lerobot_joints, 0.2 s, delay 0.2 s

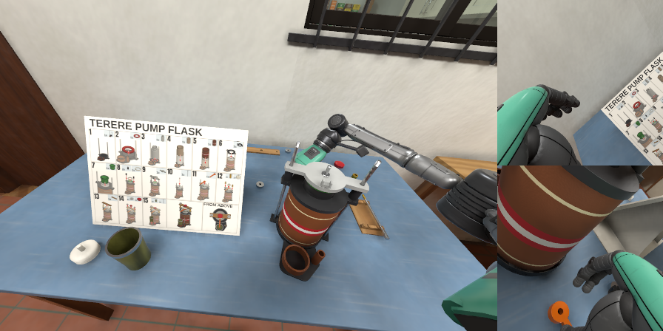R joints 79 65 -67 74 117 -91 -95, 508 -361 62, -1 1 -100, -21 98 1, 48, tips 15 15 125, 24 78 125, 6 79 125, -10 40 66, -22 39 59. L joints 76 75 0 99 106 -96 -7, 432 371 471, 30 -21 -93, -76 54 -36, 96, tips 15 12 123, 21 -106 124, 4 -106 125, -13 -107 122, -28 -104 102. Torso joints 161. Base. Head -19 27. Camera 190 -29 470, 71 -29 -64, -31 -95 8
{"right_j1.pos": 78.7, "right_j2.pos": 64.7, "right_j3.pos": -67.1, "right_j4.pos": 73.7, "right_j5.pos": 117.3, "right_j6.pos": -91.1, "right_j7.pos": -95.2, "right_grip.pos": 50, "right_thumb_x.pos": 15.0, "right_thumb_y.pos": 15.0, "right_thumb_z.pos": 124.7, "right_index_x.pos": 23.7, "right_index_y.pos": 78.2, "right_index_z.pos": 125.3, "right_middle_x.pos": 6.5, "right_middle_y.pos": 78.6, "right_middle_z.pos": 125.2, "right_ring_x.pos": -9.6, "right_ring_y.pos": 40.2, "right_ring_z.pos": 65.6, "right_little_x.pos": -21.6, "right_little_y.pos": 39.1, "right_little_z.pos": 59.3, "left_j1.pos": 76.3, "left_j2.pos": 74.9, "left_j3.pos": 0.0, "left_j4.pos": 99.4, "left_j5.pos": 105.8, "left_j6.pos": -96.2, "left_j7.pos": -6.6, "left_grip.pos": 100, "left_thumb_x.pos": 15.1, "left_thumb_y.pos": 12.0, "left_thumb_z.pos": 123.1, "left_index_x.pos": 21.1, "left_index_y.pos": -105.7, "left_index_z.pos": 124.2, "left_middle_x.pos": 4.0, "left_middle_y.pos": -106.2, "left_middle_z.pos": 125.3, "left_ring_x.pos": -12.5, "left_ring_y.pos": -106.9, "left_ring_z.pos": 121.5, "left_little_x.pos": -28.1, "left_little_y.pos": -104.4, "left_little_z.pos": 102.2, "t1.pos": 160.9, "forward.pos": 0.0, "left.pos": 0.0, "turn_left.pos": 0.0, "pan.pos": -18.7, "tilt.pos": 27.2}

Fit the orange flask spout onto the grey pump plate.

{"right_j1.pos": 77.6, "right_j2.pos": 64.4, "right_j3.pos": -67.2, "right_j4.pos": 73.5, "right_j5.pos": 116.9, "right_j6.pos": -90.1, "right_j7.pos": -96.5, "right_grip.pos": 51, "right_thumb_x.pos": 15.0, "right_thumb_y.pos": 14.8, "right_thumb_z.pos": 124.7, "right_index_x.pos": 23.7, "right_index_y.pos": 78.3, "right_index_z.pos": 125.2, "right_middle_x.pos": 6.5, "right_middle_y.pos": 78.6, "right_middle_z.pos": 125.2, "right_ring_x.pos": -9.7, "right_ring_y.pos": 40.2, "right_ring_z.pos": 65.7, "right_little_x.pos": -21.3, "right_little_y.pos": 38.9, "right_little_z.pos": 59.5, "left_j1.pos": 76.3, "left_j2.pos": 74.9, "left_j3.pos": -0.1, "left_j4.pos": 99.4, "left_j5.pos": 105.8, "left_j6.pos": -96.2, "left_j7.pos": -6.6, "left_grip.pos": 100, "left_thumb_x.pos": 15.1, "left_thumb_y.pos": 12.0, "left_thumb_z.pos": 123.1, "left_index_x.pos": 21.1, "left_index_y.pos": -105.7, "left_index_z.pos": 124.2, "left_middle_x.pos": 4.0, "left_middle_y.pos": -106.2, "left_middle_z.pos": 125.3, "left_ring_x.pos": -12.5, "left_ring_y.pos": -106.9, "left_ring_z.pos": 121.5, "left_little_x.pos": -28.1, "left_little_y.pos": -104.4, "left_little_z.pos": 102.2, "t1.pos": 160.9, "forward.pos": 0.0, "left.pos": 0.0, "turn_left.pos": 0.0, "pan.pos": -18.7, "tilt.pos": 27.2}
